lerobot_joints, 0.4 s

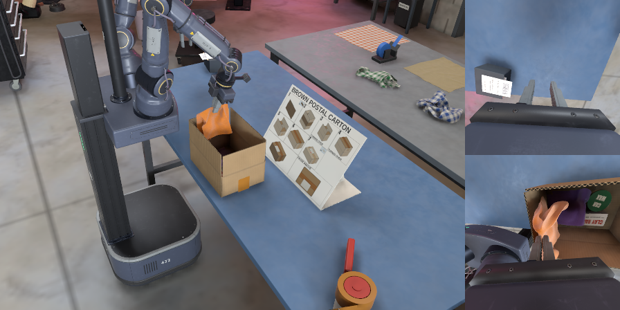R joints -22 1 -58 123 -10 63 -32, 237 -343 234, -18 27 -95, 3 -96 -28, 3. L joints -21 21 -38 112 -9 46 -99, 401 303 213, 1 0 -100, -100 0 -1, 31. Torso joints 590. Base. Camera -367 -1591 1083, 38 69 -61, 88 -47 1
{"right_j1.pos": -22.4, "right_j2.pos": 0.9, "right_j3.pos": -58.2, "right_j4.pos": 122.7, "right_j5.pos": -9.8, "right_j6.pos": 63.0, "right_j7.pos": -32.0, "right_grip.pos": 3, "left_j1.pos": -20.8, "left_j2.pos": 21.4, "left_j3.pos": -38.2, "left_j4.pos": 111.6, "left_j5.pos": -8.7, "left_j6.pos": 45.8, "left_j7.pos": -98.9, "left_grip.pos": 28, "t1.pos": 590.2, "forward.pos": 0.0, "left.pos": 0.0, "turn_left.pos": 0.0}

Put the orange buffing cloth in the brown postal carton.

{"right_j1.pos": -17.2, "right_j2.pos": 9.9, "right_j3.pos": -58.2, "right_j4.pos": 125.4, "right_j5.pos": -0.5, "right_j6.pos": 55.5, "right_j7.pos": -41.9, "right_grip.pos": 4, "left_j1.pos": -20.8, "left_j2.pos": 21.3, "left_j3.pos": -38.2, "left_j4.pos": 111.7, "left_j5.pos": -8.7, "left_j6.pos": 45.8, "left_j7.pos": -98.9, "left_grip.pos": 28, "t1.pos": 590.2, "forward.pos": 0.0, "left.pos": -0.1, "turn_left.pos": 0.0}
